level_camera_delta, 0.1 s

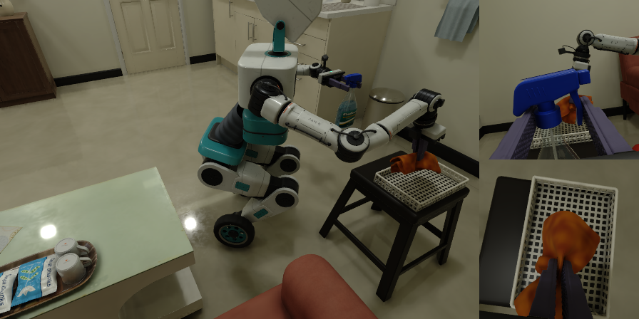R 660 630 874, 30 94 15, 45 1 -89, 8. L 508 504 1248, 46 0 -89, -89 1 -46, 61. Base. Camera 822, -1 59 81, 100 2 0

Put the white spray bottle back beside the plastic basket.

R535500502500500498498 L500498500500500500497 B500500500
